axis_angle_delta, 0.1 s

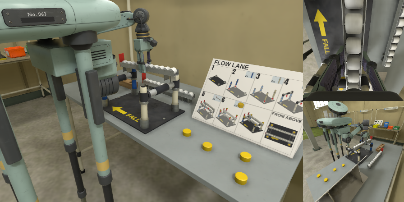R 520 45 211, 0 -6 -100, 100 -3 0, 33. Base. Camera -176 -671 485, 65 63 -42, 69 -72 -2

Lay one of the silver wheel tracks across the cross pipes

position: 0.0 0.0 -1.2; rotation: -0.19 -0.97 0.17 0.1; gripper: 0.0
base: 0.0 0.0 0.0
